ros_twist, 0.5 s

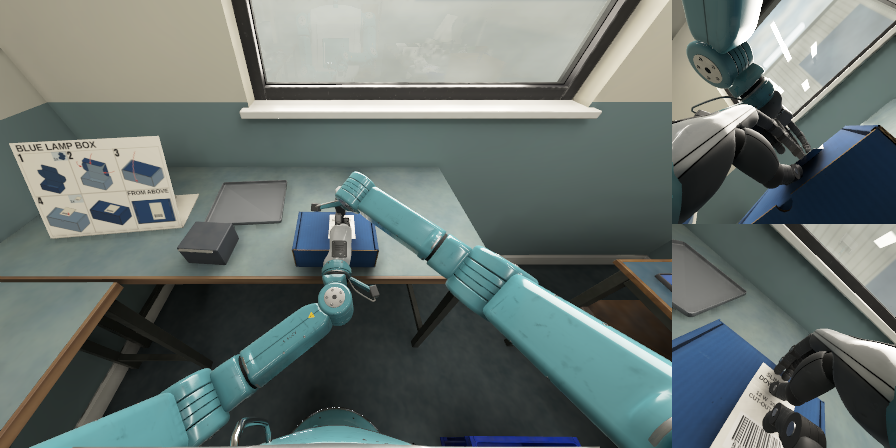R 635 -13 101, 10 8 -99, 100 0 10, 13, tips 15 33 124, 21 60 126, 4 61 126. L 552 -17 117, 82 0 -57, -57 0 -82, 29, tips 15 -22 124, 21 -67 125, 4 -66 126. Base. Head 0 46. Camera 136 0 578, 69 0 -72, 0 -100 0

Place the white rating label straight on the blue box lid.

right_twist: {linear: {x: 0.000, y: 0.000, z: 0.000}, angular: {x: 0.00, y: 0.00, z: 0.00}}
right_gripper: {position: 0.015}
right_thumb: {thumb_x: 0.000, thumb_y: 0.000, thumb_z: 0.000}
right_index: {index_x: 0.000, index_y: 0.000, index_z: 0.000}
right_middle: {middle_x: 0.000, middle_y: 0.000, middle_z: 0.000}
left_twist: {linear: {x: -0.019, y: -0.001, z: 0.002}, angular: {x: 0.00, y: 0.00, z: 0.00}}
left_gripper: {position: 0.029}
left_thumb: {thumb_x: 0.000, thumb_y: -0.012, thumb_z: 0.002}
left_index: {index_x: 0.000, index_y: 0.000, index_z: 0.000}
left_middle: {middle_x: 0.000, middle_y: 0.000, middle_z: 0.000}
cmd_vel: {linear: {x: 0.000, y: 0.000}, angular: {z: 0.000}}
head: {pan: 0.00, tilt: 0.00}
